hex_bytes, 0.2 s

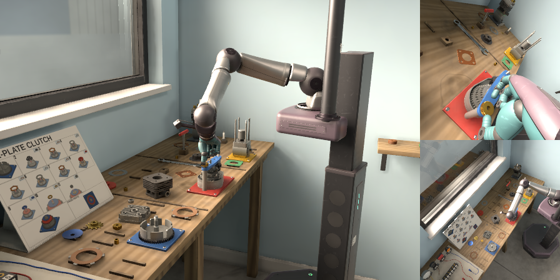R -13 503 1522, 0 100 -1, 14 1 99, 21, tips 17 22 106, 17 72 107, 6 43 74, -10 40 66, -21 39 60. Base. Camera 618, 0 26 97, 100 -1 0

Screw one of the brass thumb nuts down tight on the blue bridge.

8048168007F77F3266C88800800800800800800800800800800800800800800800800800800
